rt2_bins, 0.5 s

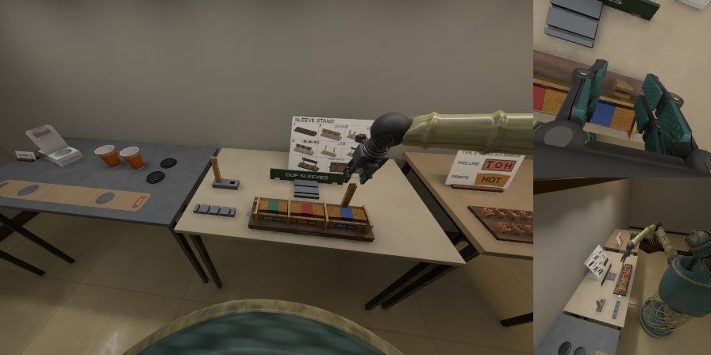R 658 -271 1016, 33 -1 -95, -3 -100 0, 46. Base. Camera 133 6 1443, 75 7 -66, 9 -100 0

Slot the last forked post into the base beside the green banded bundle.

0 145 210 136 128 126 128 146 128 128 128
